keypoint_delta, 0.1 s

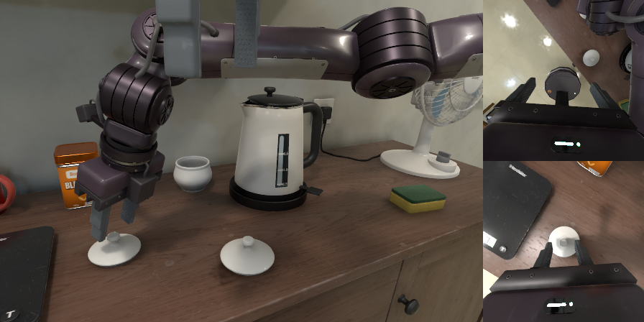R -185 258 386, -31 94 15, 45 0 89, 44. L -15 7 242, 0 100 0, 32 0 95, 110. Camera 1117, 1 36 93, 100 -4 0

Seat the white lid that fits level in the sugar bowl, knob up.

R497517501500501501500501501 L500500500
